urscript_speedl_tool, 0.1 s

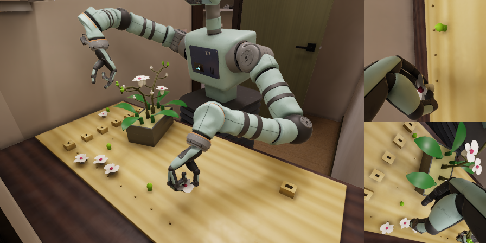R -302 228 699, -38 76 -53, 74 59 32, 17, tips 13 19 105, 12 61 105, 6 36 62. L -2 406 357, 16 84 -52, 96 -2 26, 4, tips 15 -26 90, 15 -48 91, 5 -37 54. Base. Camera 474, -1 49 87, 100 3 0

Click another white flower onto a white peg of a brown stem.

speedl(in_tool([0.000, 0.000, 0.000, 0.00, 0.00, 0.00]), a=5) # right
rq_move(199) # right
set_thumb([0.000, 0.000, 0.000]) # right
set_index([0.000, 0.000, 0.000]) # right
set_middle([0.000, 0.000, 0.000]) # right
speedl(in_tool([0.069, 0.003, -0.172, 0.27, 0.01, 0.66]), a=5) # left
rq_move(255) # left
set_thumb([0.000, 0.000, 0.000]) # left
set_index([0.000, 0.000, 0.000]) # left
set_middle([0.000, 0.000, 0.000]) # left
set_base([0.000, 0.000, 0.00])
